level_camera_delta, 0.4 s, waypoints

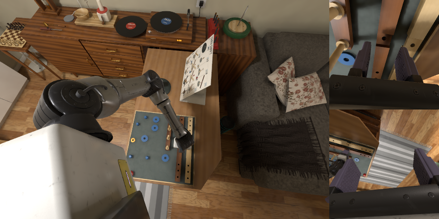R 455 394 -130, 0 100 0, 41 0 -91, 94. L 99 835 103, 0 100 0, 99 0 -12, 44. Base. Head 66 68. Camera 907, 0 93 38, 100 0 0

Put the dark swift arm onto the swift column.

R500500500 L500550502500500500500 B500500500 E499500
